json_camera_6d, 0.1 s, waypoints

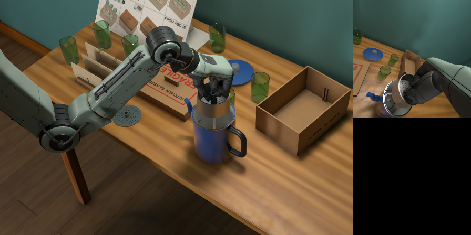R 98 -64 1515, 9 68 73, 93 -31 18, 1, tips 20 42 148, 22 71 149, 8 54 76, -14 51 68. Base. Camera 1295, -9 -68 -73
{"arm": {"position": [0.098, -0.064, 1.515], "rotation": [-0.350, -0.663, 0.662, 0.932, -0.314, 0.179], "gripper": 0.001, "thumb": [0.020, 0.042, 0.148], "index": [0.022, 0.071, 0.149], "middle": [0.008, 0.054, 0.076], "ring": [-0.014, 0.051, 0.068]}, "base": [0.000, 0.000, 0.000]}

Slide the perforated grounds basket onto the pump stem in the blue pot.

{"arm": {"position": [0.098, -0.064, 1.514], "rotation": [-0.350, -0.662, 0.662, 0.932, -0.315, 0.178], "gripper": 0.000, "thumb": [0.025, 0.059, 0.143], "index": [0.024, 0.055, 0.145], "middle": [0.008, 0.053, 0.077], "ring": [-0.014, 0.051, 0.068]}, "base": [0.000, 0.000, 0.000]}
